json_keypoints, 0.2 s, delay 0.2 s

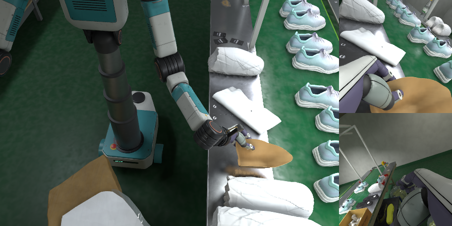R 598 -98 489, 18 87 -46, 98 -18 4, 93, tips 15 -10 122, 21 103 119, 4 105 123, -13 105 119, -28 101 98. L 360 596 96, 25 77 -59, 95 -10 28, 0, tips 15 -42 122, 20 -56 121, 4 -52 124, -12 -49 120, -28 -51 106. Camera 862 354 919, -60 -6 -80, -10 99 0
{"right": {"points": [576.7, -202.5, 544.4, 542.3, -88.1, 486.8, 653.5, -108.0, 491.8], "thumb": [14.8, -9.7, 122.0], "index": [21.3, 103.4, 119.1], "middle": [3.9, 105.1, 122.9], "ring": [-12.6, 105.4, 119.5], "little": [-28.4, 101.5, 98.4]}, "left": {"points": [329.7, 504.1, 167.0, 369.8, 595.2, 99.2, 350.7, 597.3, 93.6], "thumb": [15.5, -41.6, 121.9], "index": [20.3, -56.3, 121.4], "middle": [4.0, -52.0, 123.8], "ring": [-12.5, -49.1, 120.0], "little": [-27.5, -50.8, 106.3]}}

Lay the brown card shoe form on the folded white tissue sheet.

{"right": {"points": [576.7, -202.4, 544.4, 542.3, -88.0, 486.8, 653.5, -107.9, 491.8]}, "left": {"points": [327.6, 504.3, 182.9, 367.7, 595.5, 115.2, 348.2, 597.6, 109.6], "thumb": [16.9, -56.4, 114.9], "index": [20.1, -50.0, 119.9], "middle": [4.3, -45.7, 120.7], "ring": [-12.4, -49.4, 119.8], "little": [-27.4, -50.7, 106.5]}}
